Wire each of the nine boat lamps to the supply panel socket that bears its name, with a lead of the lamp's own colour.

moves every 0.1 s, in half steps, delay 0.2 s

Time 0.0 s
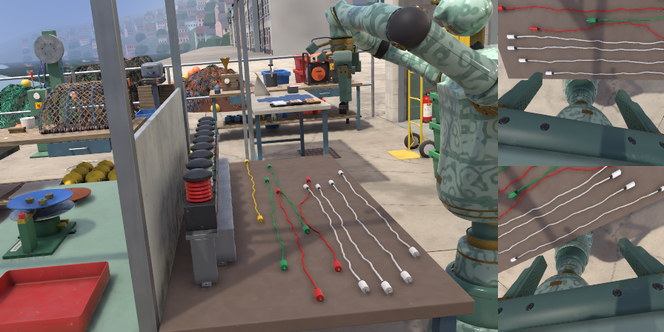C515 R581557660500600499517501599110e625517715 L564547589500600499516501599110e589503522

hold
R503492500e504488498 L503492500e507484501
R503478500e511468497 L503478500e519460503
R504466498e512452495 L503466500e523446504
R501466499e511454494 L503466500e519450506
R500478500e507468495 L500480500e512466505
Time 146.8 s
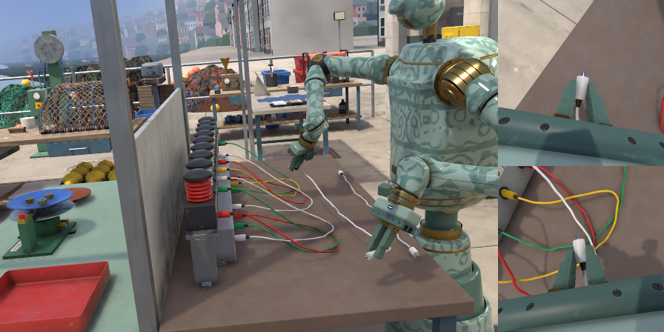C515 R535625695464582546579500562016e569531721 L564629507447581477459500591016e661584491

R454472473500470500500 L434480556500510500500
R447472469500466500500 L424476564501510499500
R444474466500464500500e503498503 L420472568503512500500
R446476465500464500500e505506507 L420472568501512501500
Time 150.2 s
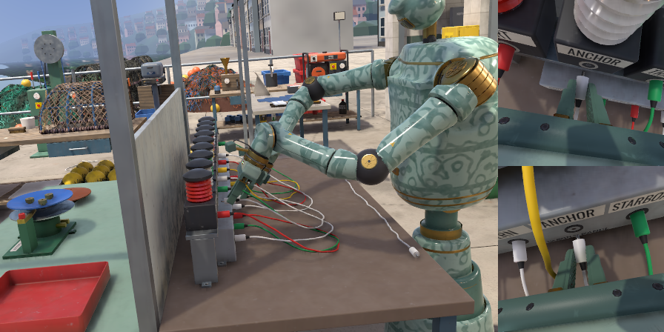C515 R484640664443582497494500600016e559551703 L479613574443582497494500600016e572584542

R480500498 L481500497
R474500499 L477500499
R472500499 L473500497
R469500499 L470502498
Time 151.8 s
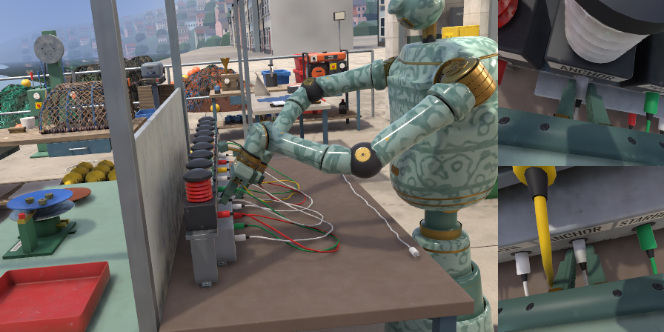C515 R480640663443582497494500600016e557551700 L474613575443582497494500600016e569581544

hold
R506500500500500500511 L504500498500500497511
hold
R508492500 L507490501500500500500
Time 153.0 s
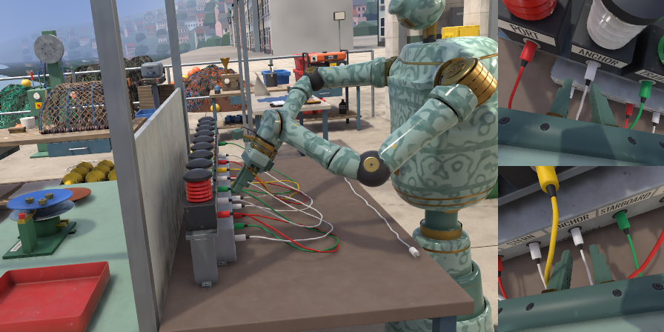C515 R490626664443582505508500600027e560540708 L486603571443582490482500598027e574587542

R559466515501540499500 L567520428499460499500
R560482516501540499500 L568522427499460499500
R559494518501538499500 L567520428499460499500
R561500519501538499500 L568520427499460499500e548536503
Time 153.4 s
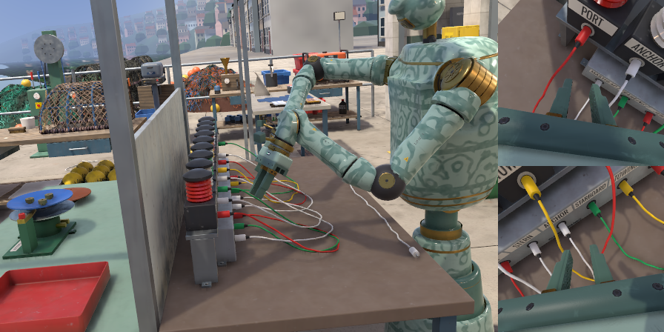C515 R503615667446582520535500594027e561532710 L500605557448582475456500590027e583597540

R561500519500538500500 L569520428500460500500e548532503
R562500518500538500500 L571522426499460499500e548530506
R560502516501538499500 L568522429500460497500e546526509
R562506518501538499500 L569522428499462499500
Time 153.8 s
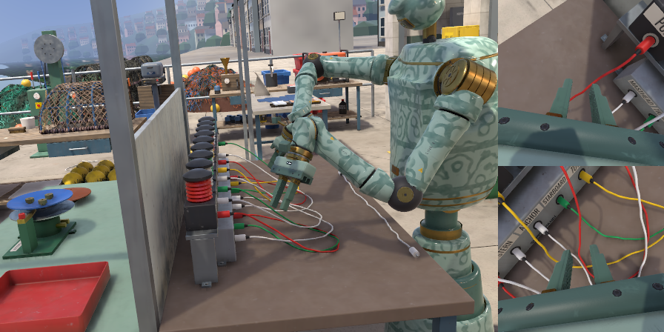C515 R516614670454582534560500580027e561530709 L514610541457582462432499574027e594605541

R565510517501538499500 L569524428499464499500
R569518519500538500500 L571526429499468499500
R572528518500538500500 L571528429499470499500
R578540518501538499500 L572530428499472499500e555516474
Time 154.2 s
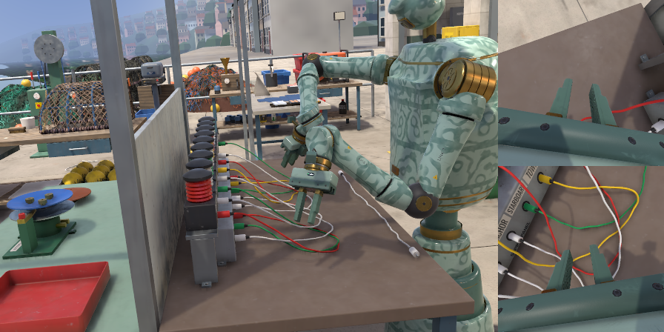C515 R527615674464582545578500563027e560531708 L527614528468582452417500555027e604610542

R580548518501538499500 L571532429499474499500e558512468
R582550519500538500500 L570532431500474500500e558510471
R582550519500536500500 L570530431500474500500e556506473
R573548517500532500500 L570530431499476499500e556502473
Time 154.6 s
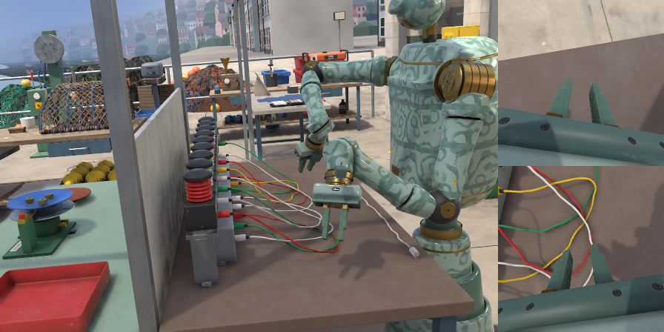C515 R546624678480582554594500535027e560538708 L544621511481582446406500534027e617614537

R560540513500528500500 L568530432499476499500e556500473
R545528510499520499500 L570530431500476500500e555496471
R530516505499514499500 L568530432500476500500e552494474
R514508502 L560526441500478500500e544492478
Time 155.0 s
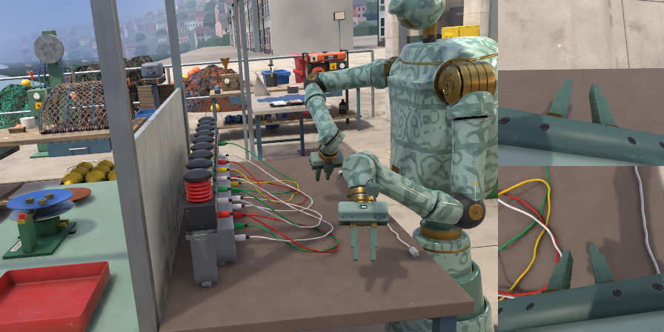C515 R562634682494582558599500511027e562549710 L559628495491582443401500516027e629614530

L551522449500482500500e537492479
L538516464499486499500e526494486
R500498500 L526510477499492499500
L512504489500496500500
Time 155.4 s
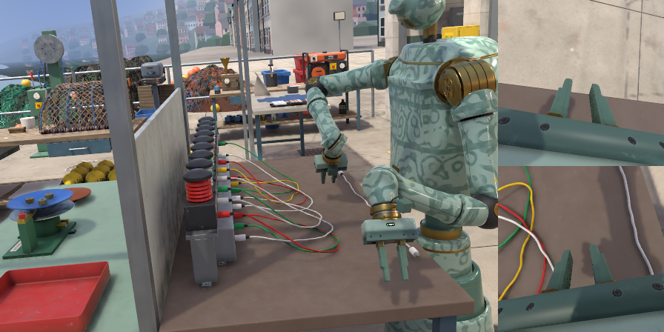C515 R565636682498582557600500504027e563552711 L572634482500582443400500500027e640613525

hold
hold
hold
hold
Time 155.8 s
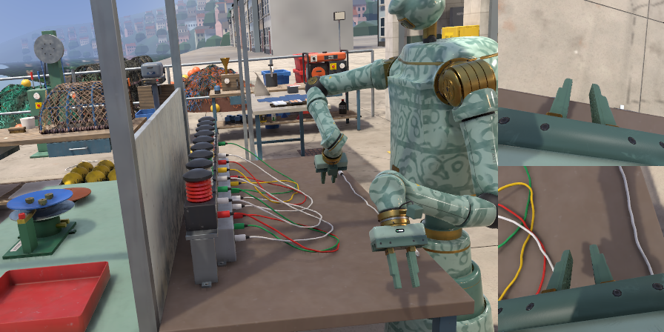C515 R565636682498582557600500505027e563551711 L576635479503582443400500496027e642612524

hold
B498497500
B496491500
B493483500
B490477500
B487472500
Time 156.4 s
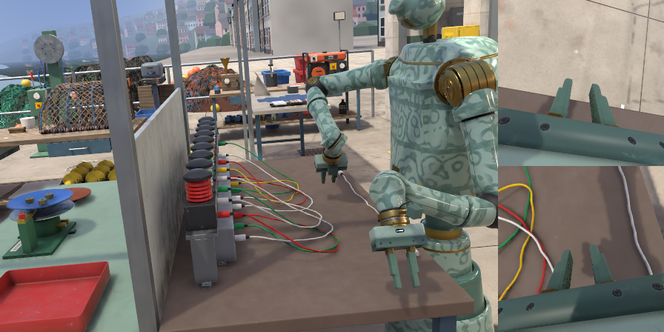C515 R566636684498582558600500505027e564551713 L576636480503582443400500496027e643612526

B485467500
B484463500
B482459500
B480456501
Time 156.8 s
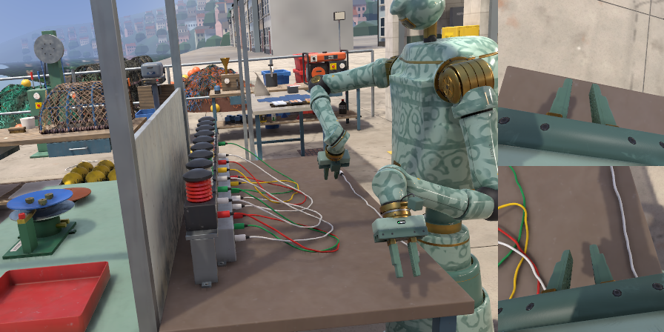C515 R571636696498582557600500505027e568551725 L581636493503582443400500496027e647612538

B480454501
B480454500
B480455500
B480456500
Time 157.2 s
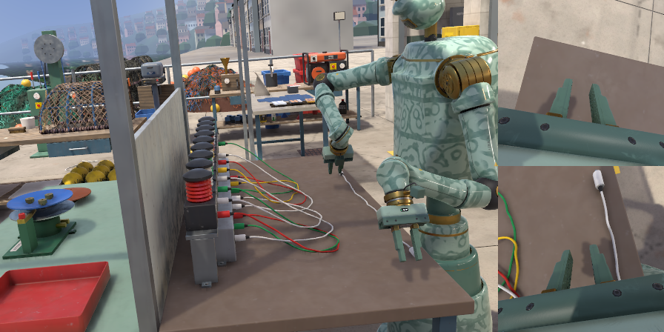C515 R578636715497582557600500505027e575551744 L589635512503582442400500495027e655612557

B482459500
B483462500
B485467500
B488472500
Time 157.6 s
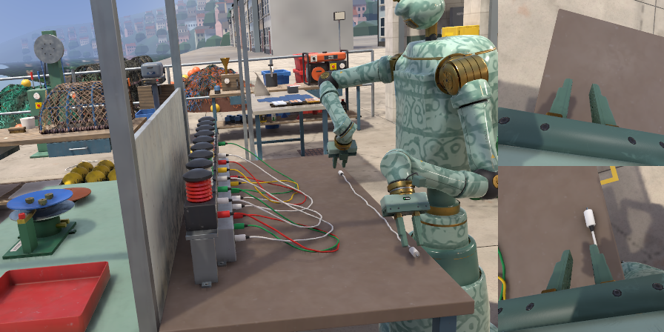C515 R586636735497582557600500505027e583551763 L596635532503582442400500495027e662612576

B490478500
B493484501
B496490501
hold
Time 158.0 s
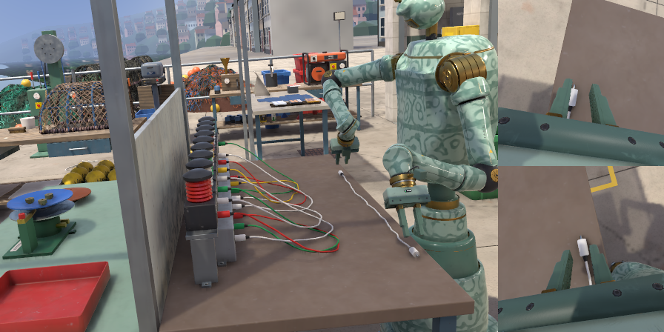C515 R591636748498582557600500505027e588551776 L601635545503582442400500495027e667612589

hold
hold
hold
hold
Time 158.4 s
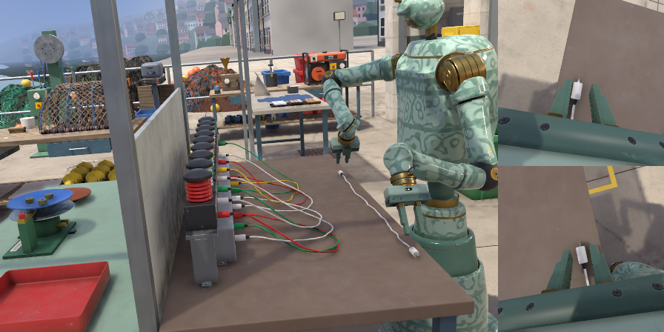C515 R591636750497582557600500505027e589551779 L602635547503582442400500495027e668612592

R499510501 L501510501
R497524500500498500500 L501524501
R496538499 L501540501500498500500
R496548499499498501500 L501548501
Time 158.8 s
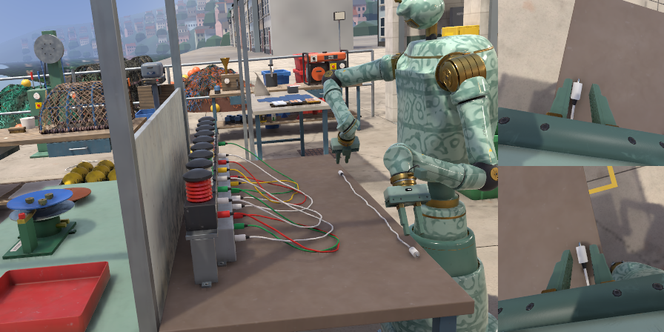C515 R591637750497582557600500505027e589552779 L602636547503582443400500495027e669612592

R497546500 L501546501e513492485
R499536501500498500500 L501538501e510494485
R500524500 L500524500e505496491
R500512500 L500512500
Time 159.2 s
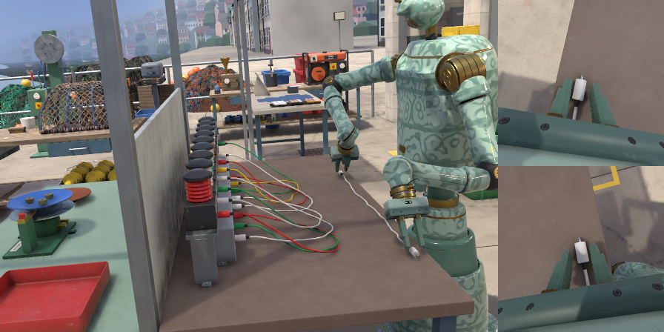C515 R590646750496582557600500506027e589558776 L602646547504582442400501494027e671611590

R500504500 L500504500501498501500
hold
hold
R500502500500500500473 L501502501500500500473
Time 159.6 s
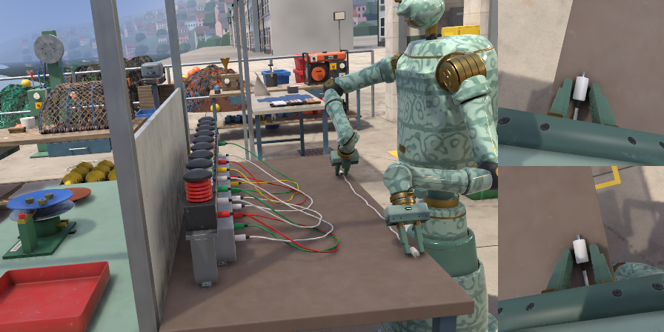C515 R590650750496582557600500507027e589560775 L602649547504582443400500494027e672611589

hold
hold
hold
hold
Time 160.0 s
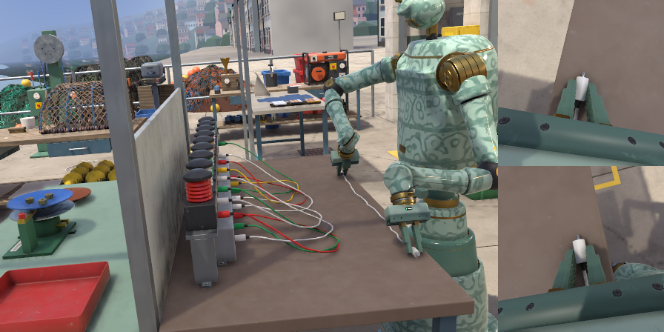C515 R590650750496582558600500507016e589560775 L603649547504582442400500494016e672611589

hold
R499492499499498501500 L497492503500506500500
R498480496499494501500 L496484504500512500500
R493464493500488500500 L495470506500518500500
R484454491500482500500 L495460509500524500500
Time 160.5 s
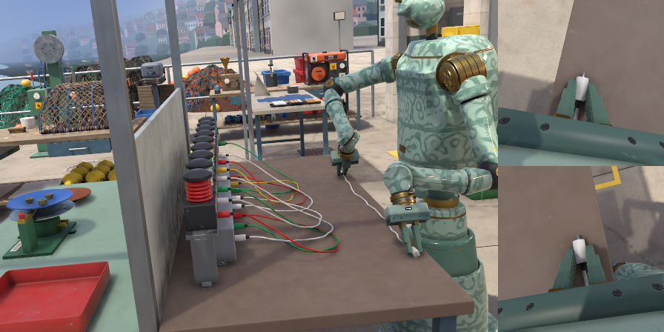C515 R590649750496582557600500508016e589560775 L602649548503582442400500495016e672611589

R470450489500478500500 L489454509500530500500e522482469
R460448488501474501500 L485452508500536500500
R448450489503470500500 L481454510500538500500
R441454491500468500500 L481460510500536500500
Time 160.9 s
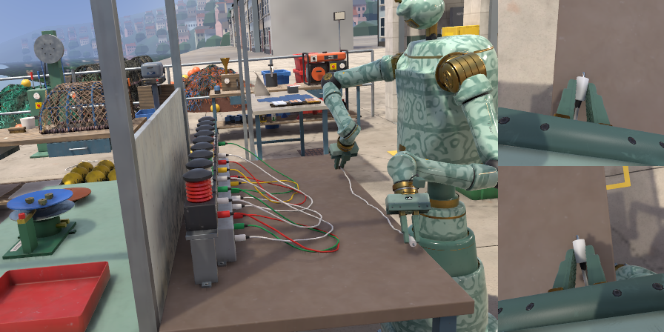C515 R586640748488582556598500520016e587552775 L601641549493582443401500513016e676608585

R439458491500468500500 L481466510500532500500
R440458489501468501500 L483472507500528500500
R447462490501472501500 L488480505500522503500e510476471
R454466491500476500500 L495486503501514501500e509482478
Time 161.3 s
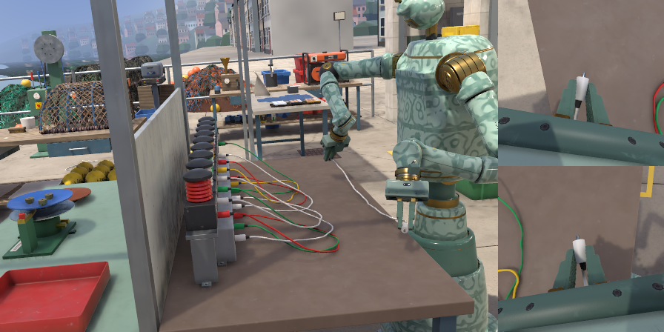C515 R574630746476582552591500542016e585542775 L596632551478582447408501539016e679603577

R467476495500482500500 L497492503500506500500
R480486498499488501500 L499498501
R490492499
hold
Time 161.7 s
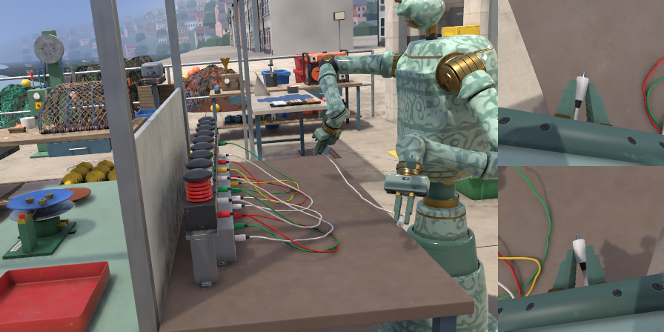C515 R564623744467582547581500558016e586535776 L595629552472582450413500549016e681600573

hold
R500500500
hold
hold
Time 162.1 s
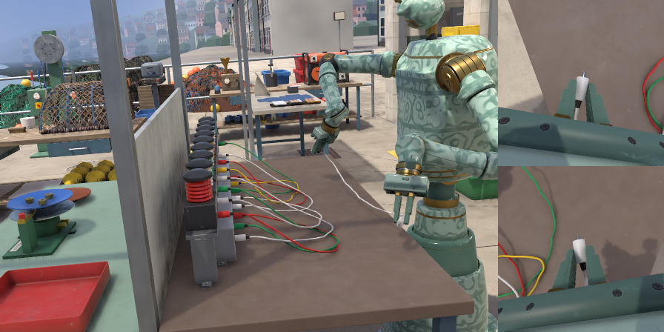C515 R562622744465582546580501560016e586534776 L594629552472582450413500549016e681600573

B501498500
B504491500
B509481500
B514472500
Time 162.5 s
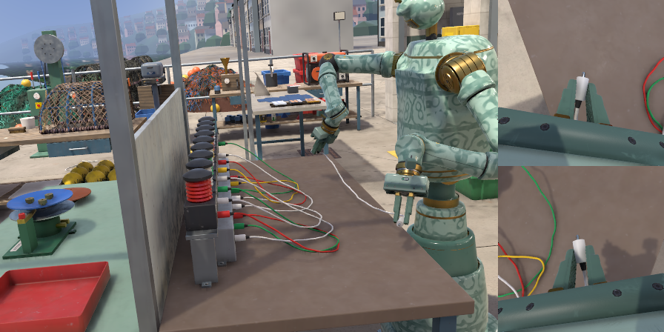C515 R562622744465582546580501560016e586534777 L594629552472582450413500549016e680600573

B518463500
B521455500
B524449500
B526445500
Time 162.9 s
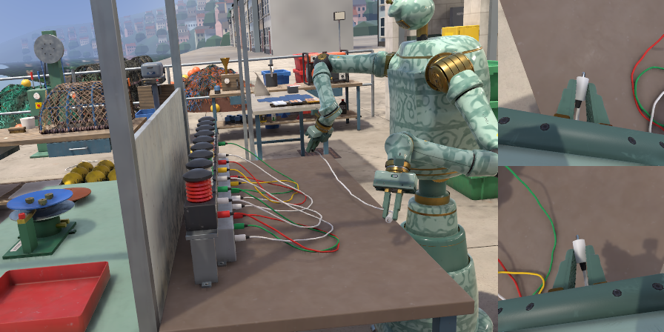C515 R556622755465582546580501560016e580534788 L588629563472582450413500549016e674600584

B528442500
B529440500
B528440499
B527443499
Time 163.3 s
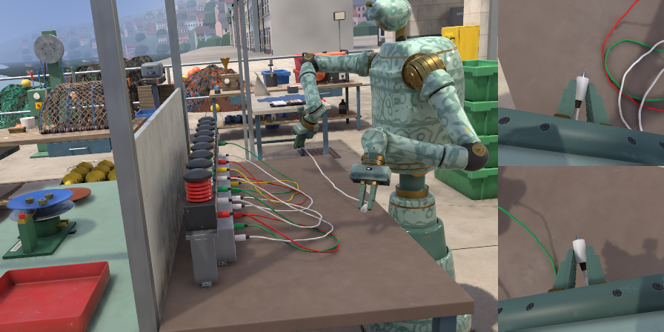C515 R544622778465582546580501560016e567534811 L576629587472582450413500549016e662600607

B526446500
B524450500
B520458500
B517465500
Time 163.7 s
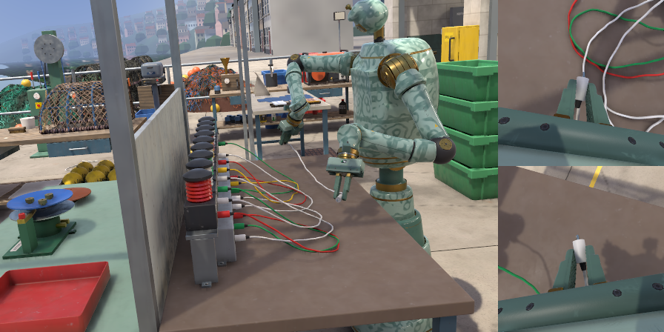C515 R530622803465582546580501560016e554534836 L562629612472582450413500549016e648600632

B512474500
B508483500
B504492500
hold
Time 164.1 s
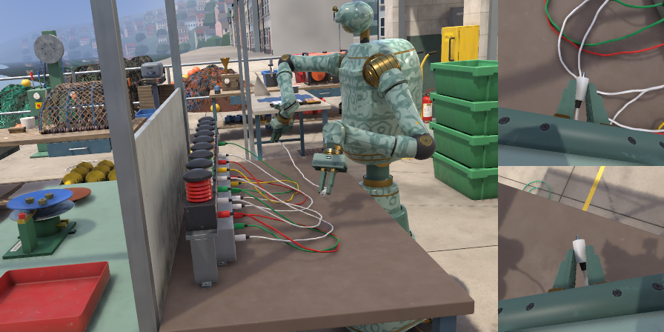C515 R522623819465582545580501560016e546534851 L554629627472582450413500549016e640600647

hold
hold
hold
hold
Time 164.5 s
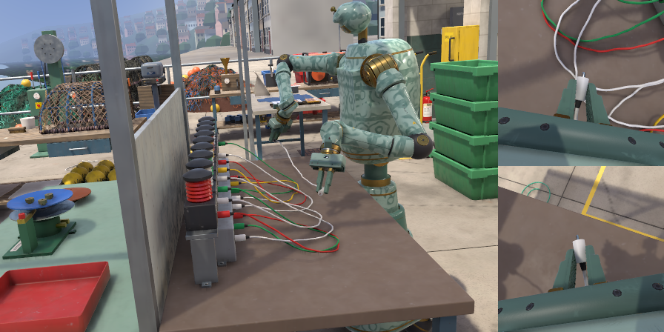C515 R521622820465582546580501560016e545534853 L553629629472582450413500549016e639600649

hold
hold
hold
R500498500500496500500 L500494503500504500500
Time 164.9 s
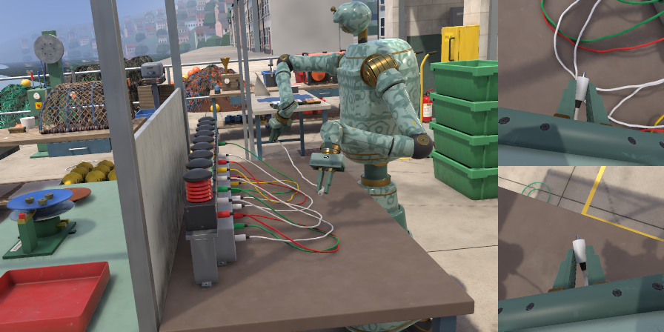C515 R521622820465582546580501560016e545534853 L553629629472582450413500549016e639600649

R500496497500490500500 L499486504500510500500
R500492494500482500500 L499476504500518500500
R500488492500476500500 L499468507500524500500
R499486489500470500500 L496460510500530500500
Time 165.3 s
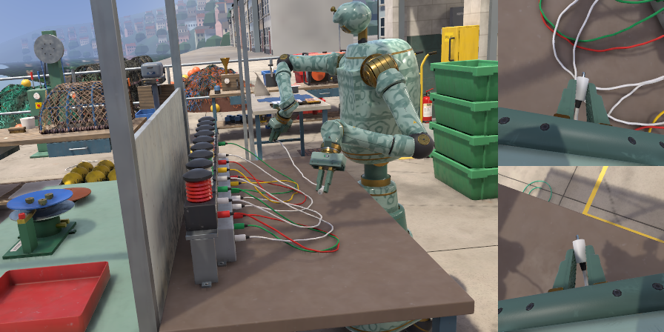C515 R521622820464582544578501563016e545533853 L552628629470582451415500552016e639599648

R498484487500466500500 L495454512500534500500
R495484485500464500500 L497452513500536500500
R496484480500464500500e506470502 L495452514500534500500
R491482468500466500500 L487456523500532500500
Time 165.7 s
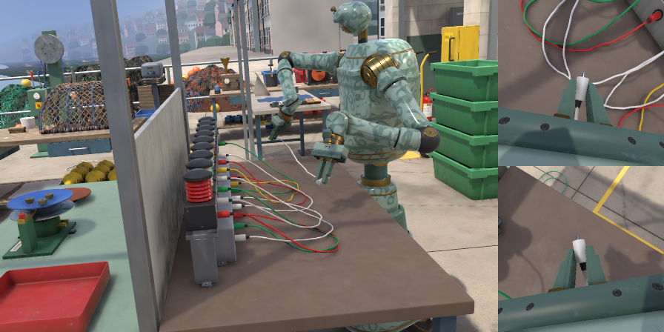C515 R520620818456582537565501576016e547530855 L552621631462582457426500567016e643592642

R482480451501468501500 L478462534500530500500
R472478432500470500500 L465470549500526500500
R467478420500472500500 L453476562501520501500
R462480407500472500500 L444482576501518501500
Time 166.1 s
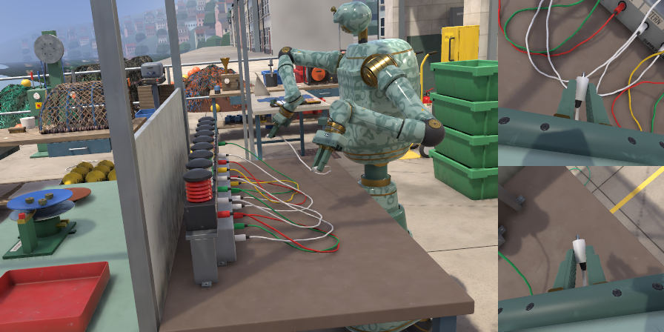C515 R518615810447582523540500592016e546525854 L549610636451582469447500585016e643586636

R462484402500474500500 L438486582500516500500
R463490397499476499500 L437486583500516500500e392504495
R463496400499478499500 L437486583503514500500e395526522
R463508409500480500500 L436486587503514500500e396538539
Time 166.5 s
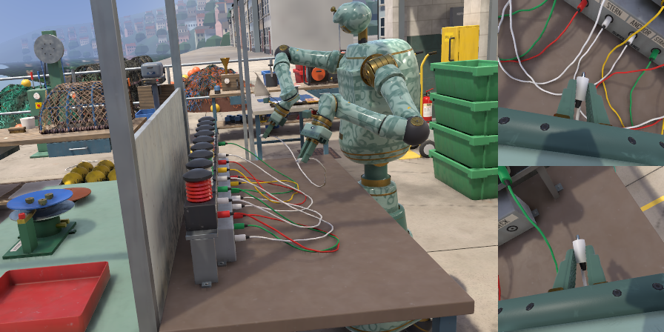C515 R510611791444582512520500598016e541523842 L537606652448582476459501591016e626583630

R463522421499482501500 L436486587501514501500e400540553
R458540442497484500500 L436490587501514501500e406538561
R454552462497488500500 L437494589501514501500e415530566
R452568482499492501500 L439498590501514501500e420524568
